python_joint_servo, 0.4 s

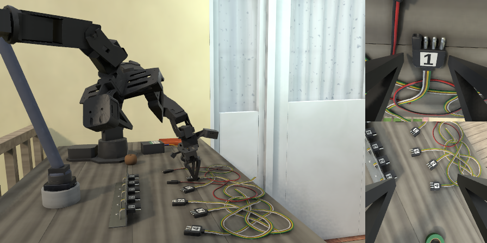R joints 44 -34 125 11 49 143, 262 -229 253, 36 56 -74, 93 -30 22, 66. L joints 50 26 95 -14 52 64, 391 133 19, 24 2 -97, -9 100 0, 47. Camera 310 -795 332, 5 99 -14, 100 -5 -2
right.servo_j([0.776, -0.599, 2.185, 0.200, 0.847, 2.497])
right.gripper.move(0.066)
left.servo_j([0.878, 0.456, 1.655, -0.252, 0.907, 1.116])
left.gripper.move(0.047)

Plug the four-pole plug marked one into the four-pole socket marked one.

left.servo_j([0.879, 0.456, 1.666, -0.259, 0.899, 1.124])
